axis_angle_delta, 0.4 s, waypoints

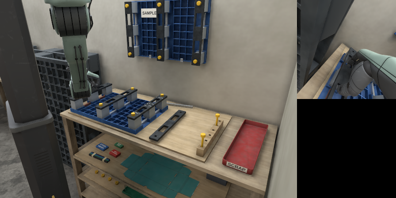R 317 619 912, 0 0 -100, 93 37 0, 45, tips 20 12 148, 20 100 150, 8 53 86, -13 48 76. Base. Camera -136 -790 1447, 51 76 -40, 83 -56 -3

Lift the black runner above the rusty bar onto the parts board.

position: 0.2 -0.2 1.6; gripper: 3.0; thumb: 0.2 4.2 -0.8; index: 0.4 -4.0 -0.8; middle: 0.1 0.0 -0.7; ring: 0.0 0.1 -0.5
base: 0.0 0.0 0.0
